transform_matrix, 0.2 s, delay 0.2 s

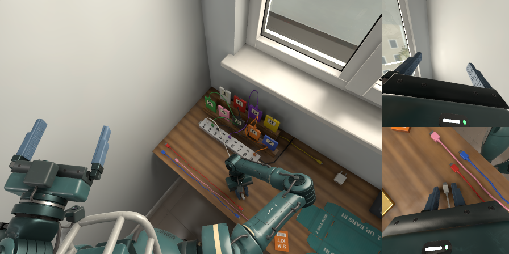R 258 -344 18, -56 -10 -83, -18 98 1, 30. L 323 -1 802, 97 -20 -11, 22 95 21, 110. Base. Camera 120 -249 1142, 43 8 -90, -13 -98 -15
right matrix: -0.811 -0.182 -0.556 0.258 -0.154 0.983 -0.097 -0.344 0.564 0.007 -0.826 0.018; gripper: 0.030
left matrix: -0.063 0.217 0.974 0.323 0.228 0.953 -0.198 -0.001 -0.972 0.209 -0.110 0.802; gripper: 0.110
base: 0.000 0.000 0.000

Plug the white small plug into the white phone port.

right matrix: -0.812 -0.181 -0.554 0.257 -0.153 0.983 -0.097 -0.345 0.563 0.006 -0.827 0.015; gripper: 0.000
left matrix: -0.063 0.217 0.974 0.322 0.228 0.954 -0.197 -0.001 -0.972 0.209 -0.110 0.802
